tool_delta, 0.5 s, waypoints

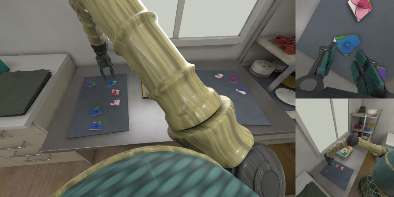R -278 572 694, 0 100 1, -87 0 -50, 44. Base. Head -32 50. Camera 1430, 0 77 64, 100 0 0

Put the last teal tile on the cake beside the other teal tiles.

R503500540500500501486 B500500500 E503497
